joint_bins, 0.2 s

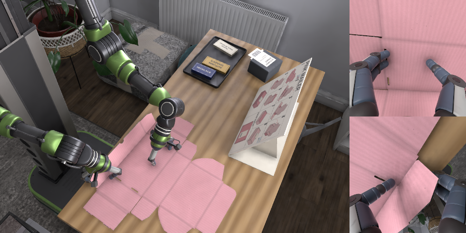R joints -12 -18 101 20 -47 148, 384 -130 808, 0 0 -100, -83 -56 0, 47, tips 0 -33 130, 12 31 131, -12 31 131. L joints -10 12 71 40 -80 91, 517 71 818, 0 0 -100, -6 -100 0, 78, tips 0 48 145, 12 -45 147, -12 -48 145. Torso joints 732. Base. Camera 850 -451 1900, -28 53 -80, 86 51 3

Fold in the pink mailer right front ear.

135 139 123 141 113 104 95 128 128 128 128 128 128 128 128 128 128 128 128 128 128 128 126 128 129 128 128 128 128 128 128 128 128 128 128 128
